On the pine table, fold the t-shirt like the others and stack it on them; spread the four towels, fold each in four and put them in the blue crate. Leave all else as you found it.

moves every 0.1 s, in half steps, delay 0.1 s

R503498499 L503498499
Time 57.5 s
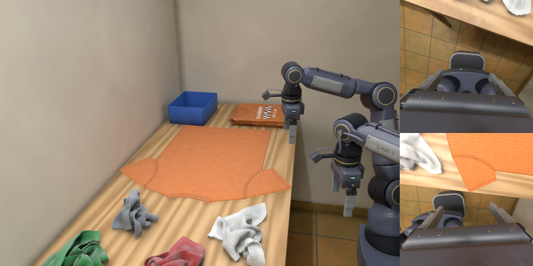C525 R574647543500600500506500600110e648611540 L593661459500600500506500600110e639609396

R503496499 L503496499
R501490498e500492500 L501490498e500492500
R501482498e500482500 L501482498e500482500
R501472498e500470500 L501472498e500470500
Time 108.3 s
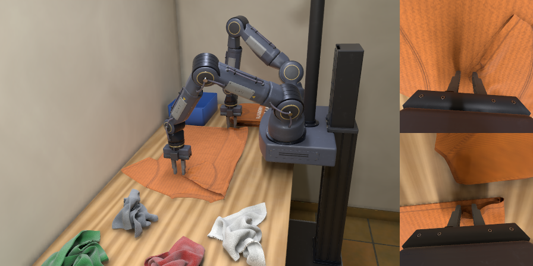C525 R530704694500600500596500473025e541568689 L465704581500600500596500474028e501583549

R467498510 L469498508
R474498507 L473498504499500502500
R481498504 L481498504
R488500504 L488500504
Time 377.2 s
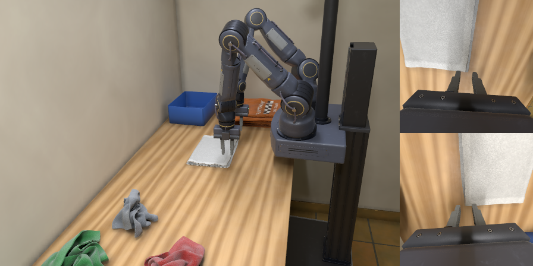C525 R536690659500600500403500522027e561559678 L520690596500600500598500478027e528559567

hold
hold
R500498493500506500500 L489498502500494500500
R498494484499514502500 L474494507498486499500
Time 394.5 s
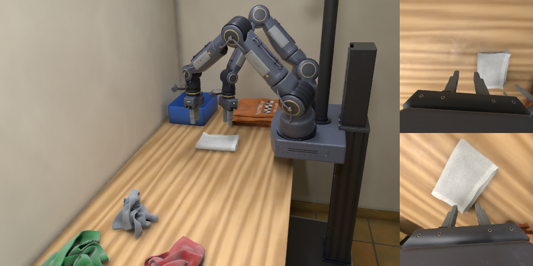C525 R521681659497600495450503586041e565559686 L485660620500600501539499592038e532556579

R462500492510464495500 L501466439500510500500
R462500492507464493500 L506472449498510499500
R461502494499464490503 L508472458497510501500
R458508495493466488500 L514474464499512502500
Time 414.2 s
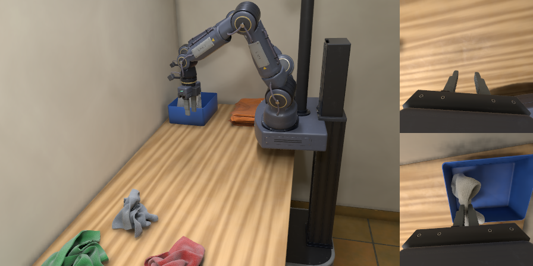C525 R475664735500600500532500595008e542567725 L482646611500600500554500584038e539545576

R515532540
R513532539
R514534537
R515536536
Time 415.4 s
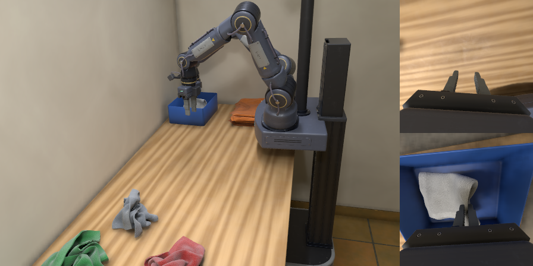C525 R482687758500600500531500595008e540581737 L482646611500600500554500584038e539545576

R512536526
R509530523
R506522516500500500500
R505516510
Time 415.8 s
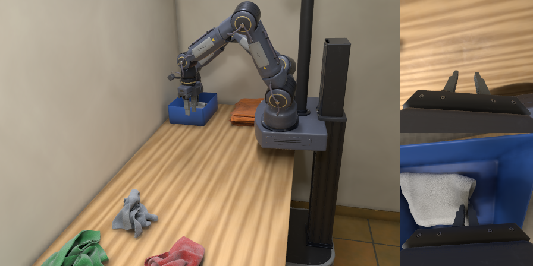C525 R484695763500600500531500595008e540586740 L482646611500600500554500584038e539545576

R504506505
hold
hold
hold
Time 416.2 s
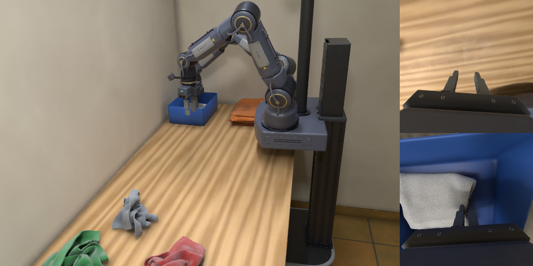C525 R484696764500600500531500595008e540587741 L482646611500600500554500584038e539545576

R504498505
R505498510500500500505
R505498510
R505498508500500500510
R506498506500500500504
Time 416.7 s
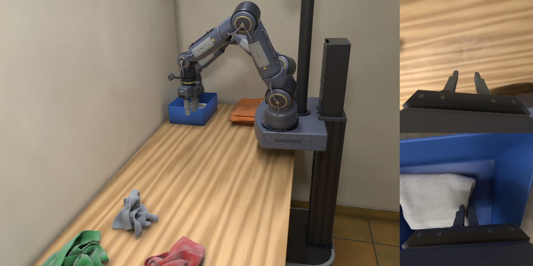C525 R485696766500600500531500595010e540587741 L482646611500600500554500584038e539545576

R504498505
hold
R502496504500500500509
R503496507
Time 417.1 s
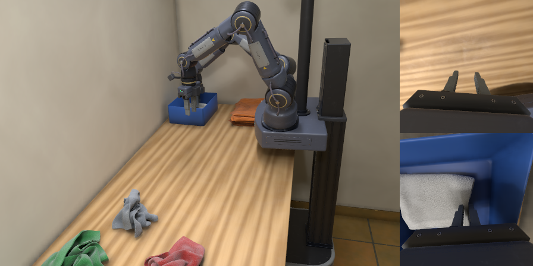C525 R485696767500600500531500595012e541588742 L482646611500600500554500584038e539545576

R505494510502500501520
R505494510
R505490510
R505482510
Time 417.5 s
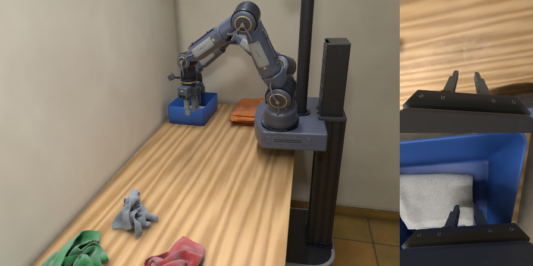C525 R486695769500600500531500595032e541587743 L482646611500600500554500584038e539545576

R505472508
R504468505
R503466499
R501468498
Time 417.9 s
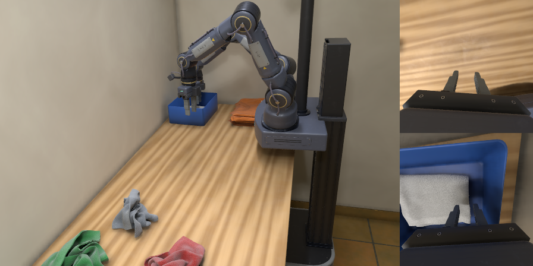C525 R486690771500600500531500595032e543584742 L482646611500600500554500584038e539545576

R501466498
R500466496
R500466493
R500468493
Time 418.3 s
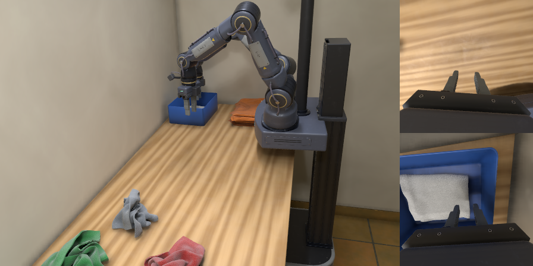C525 R486684771500600500531500595032e545580741 L482646611500600500554500584038e539545576

R501472491
R499474490
R498476489
R499482490
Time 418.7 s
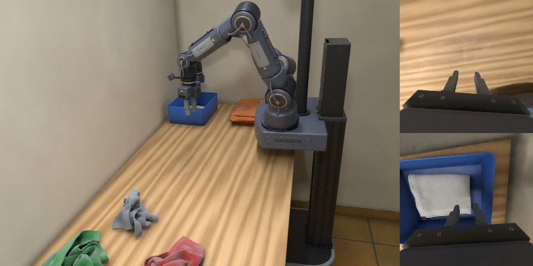C525 R486678769500600500531500595032e546577740 L482646611500600500554500584038e539545576

R500486493
hold
hold
hold
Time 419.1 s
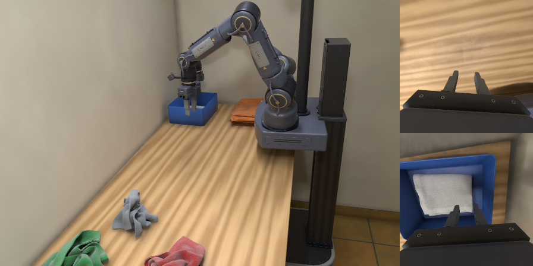C525 R485676768500600500531500595032e546576739 L482646611500600500554500584038e539545576

R501486491500500500503
R501472484
R500456474500498500500
R499448468500498500504
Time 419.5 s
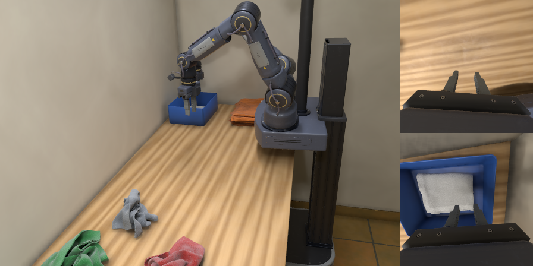C525 R485672765500600500531500595035e547573737 L482646611500600500554500584038e539545576

R498438458
R497436453
R497436448500498500500
R499440447500496500500
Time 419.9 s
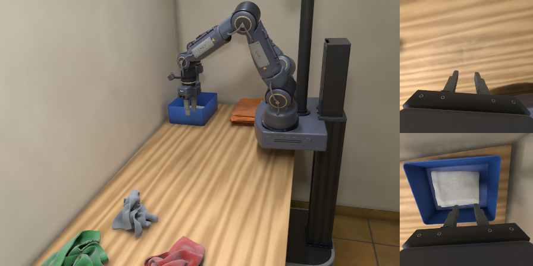C525 R484659756499600500530500595036e551565732 L482646611500600500554500584038e539545576

R499448450498496499500
R498456456498496499500
R500470467
R500478474500498500500
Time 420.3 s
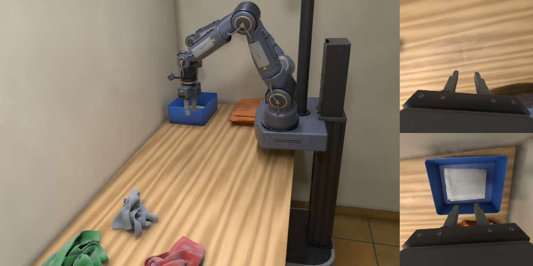C525 R484650747500600500528500596036e553560728 L482646611500600500554500584038e539545576

R503488485
R502494494
hold
hold
B500501500
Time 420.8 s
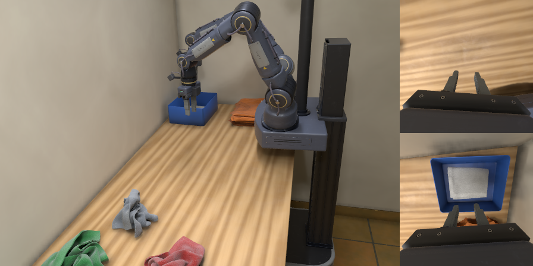C525 R484649745500600500527500596036e553559727 L482646611500600500554500584038e539545576

B499505500
B498512501
B497519502
B496526502
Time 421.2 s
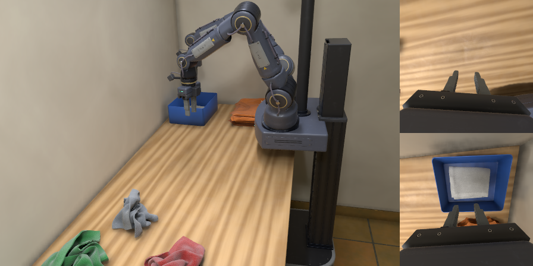C525 R483649741500600500527500596036e553559723 L482646607500600500553500585038e539545572

B496531502
B495537503
B494542504
B492547504
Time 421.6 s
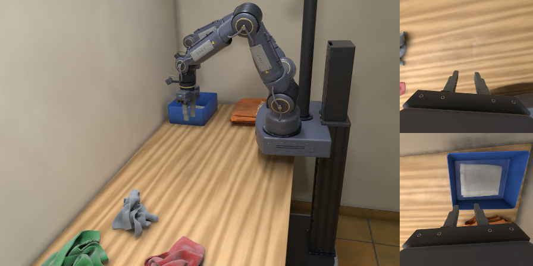C525 R481649726500600500526500597036e551559708 L481646591500600500553500585038e538545557

B492553504
B492557504
B491562505
B490566505
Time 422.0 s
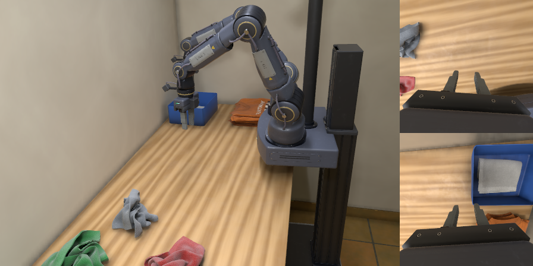C525 R478649701500600500525500597036e549559684 L480646566500600500552500586038e537545532

B489568506
B489571506
B489573506
B489575506
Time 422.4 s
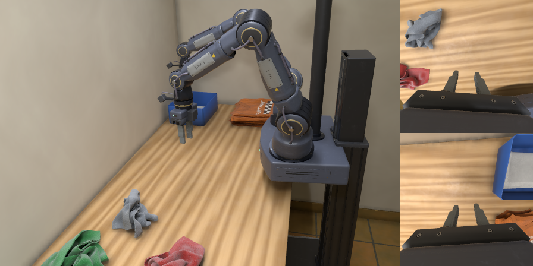C525 R475649669500600500523500597036e546559654 L479646534500600500550500586038e537545502

B488576506
B488578506
B488576506
B488577506
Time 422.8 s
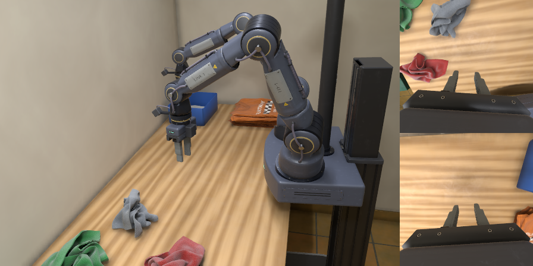C525 R473649635500600500522500598036e544559621 L479646500500600500549500587038e538545469

B489575506
B489574506
B489572506
B489569505
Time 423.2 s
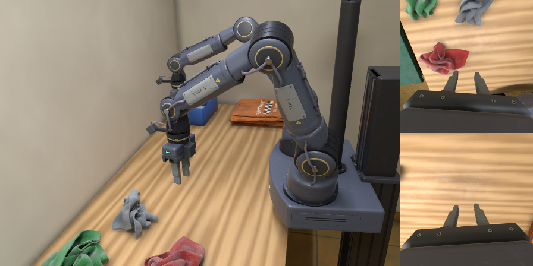C525 R471649602500600500520500598036e542559589 L479646467500600500547500588038e538545437

B490565505
B491561505
B491558505
B492553504
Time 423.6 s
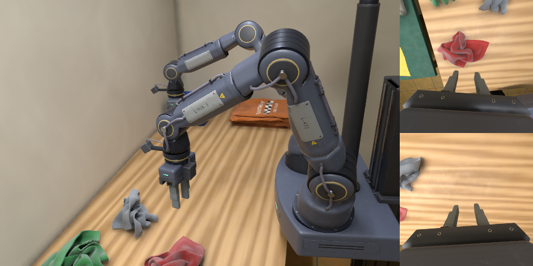C525 R470649574500600500519500598036e541559562 L480646439500600500546500589038e539545410

B493548504
B494543504
B494537503
B495532502
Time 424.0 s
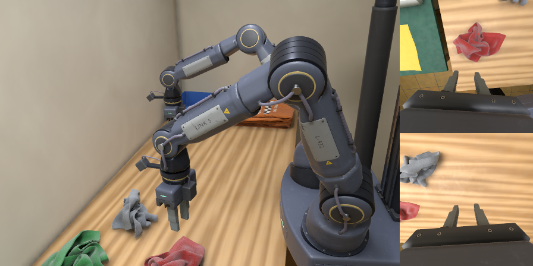C525 R469649554500600500518500598036e540559543 L481646419500600500545500589038e541545391

B496526502
B497520502
B498513501
B499506500
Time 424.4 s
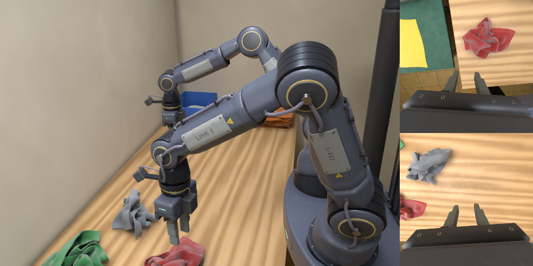C525 R469649544500600500517500599036e540559534 L481646410500600500545500590038e541545382

hold
hold
hold
hold
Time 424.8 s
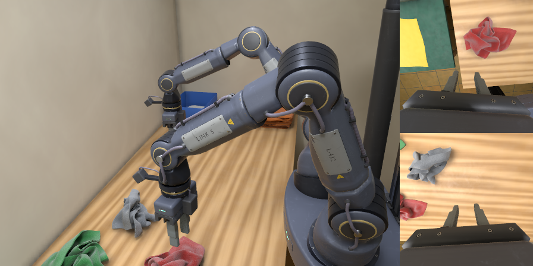C525 R469649545500600500517500599036e540559534 L481646410500600500545500589038e541545382

R500500493500494500500 L503502499500502500500
R500502486500486500500 L502506501500504500500
R500504478500476500500 L503510502500508500500
R498504473500470500500 L503510502500510500500
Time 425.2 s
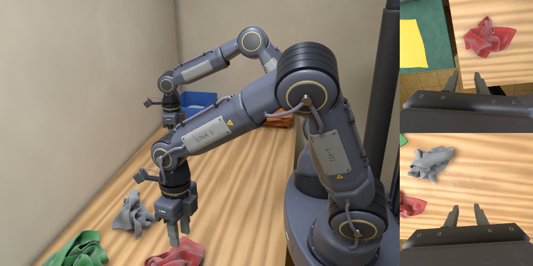C525 R468649542500600500508500600036e540559533 L481648410500600500547500588038e540545382

R499506468500466500500 L504512505500510500500
R498508466500464500500 L504514505500512500500
R498510466500462500500 L504516505500512500500
R499510464500460500500 L504516505500512500500
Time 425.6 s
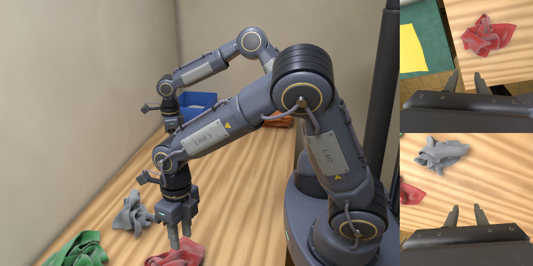C525 R468651536500600500483500599036e539560533 L482651411500600500554500584038e539546382

R499512464500460500500 L504516505500512500500
R499512464499460502500 L504514505502514501500
R501512465499462502500 L502514504502514501500
R503512466502462501500 L502514504500512500500
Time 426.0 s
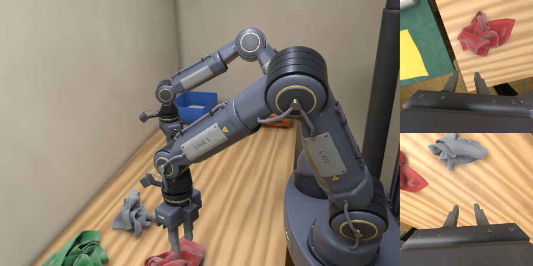C525 R467654528500600500456500590036e538560532 L482654413500600500562500578038e537547382

R502514463502462501500 L504516505500512500500
R502514463500462500500 L504514505500512500500
R504514464500462500500 L504514505500512500500
R504516464500460500500 L504514505500512500500
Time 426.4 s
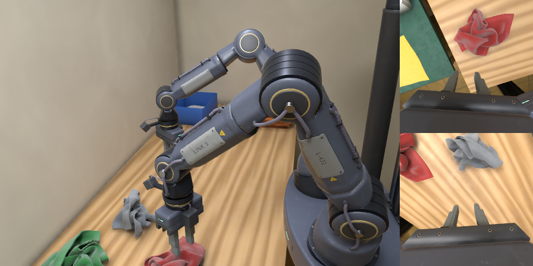C525 R467657521500600500433500574036e536561531 L482657414500600500568500573038e534548383

R504516464500460500500 L504516505500512500500
R505516463500462500500 L502514504499512502500
R505516463499462502500 L502514504499512502500
R504518464499462502500 L504514505500512500500
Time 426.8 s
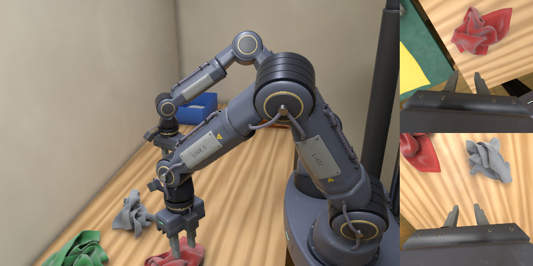C525 R468661514500600500415500553036e534563530 L483661415500600500574500567038e532549384

R506518466499462502500 L504514505500512500500
R507518464501462503500 L502512504500512500500
R507520464501462503500 L503512502500510500500
R508522462501460503500 L505514503500510500500
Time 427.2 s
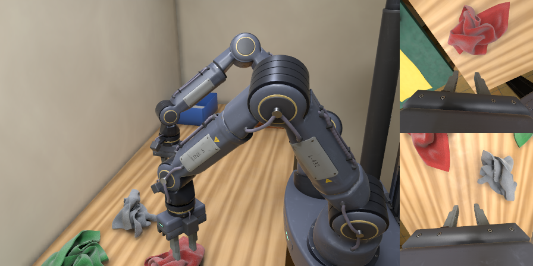C525 R469665506498600500404498528036e532564529 L483663415500600500580500560038e530551384

R509522463499460502500 L504514505500510500500
R512522463499462502500 L504514505502512501500
R512524463499462502500 L504514505502512501500
R510526462500462504500 L504514505500512500500
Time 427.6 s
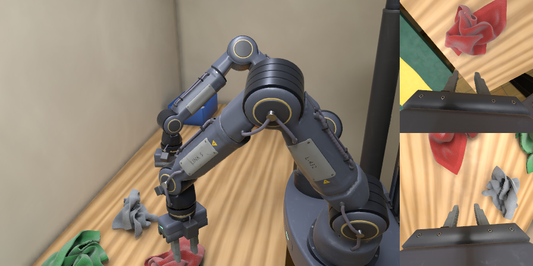C525 R470670499497600499400497500036e529566528 L483667416500600500584500554038e528552384

R512526463500462504500 L502512504500510500500
R513528461501460503500 L502512504500510500500
R515528462499462502500 L504512505500512500500
R515528462499462502500 L504512505500512500500
